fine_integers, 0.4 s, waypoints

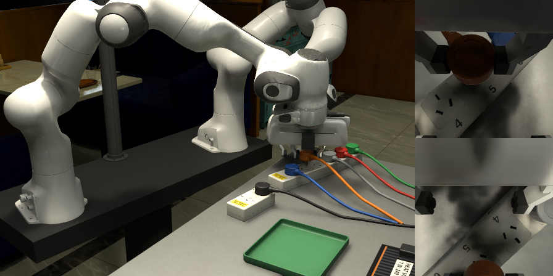R 587 92 77, -12 17 -98, 80 60 1, 36. L 538 140 51, 38 -52 -76, -80 -60 2, 80. Camera 1313 -995 588, -67 66 -34, 71 71 -2
58672,9174,7735,-13268,-26413,-1445,3616,53778,14044,5082,24011,-11934,8667,8000

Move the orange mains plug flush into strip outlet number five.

58530,8717,7535,-13419,-26258,-1359,0,53772,14079,4902,23961,-11818,8484,8000
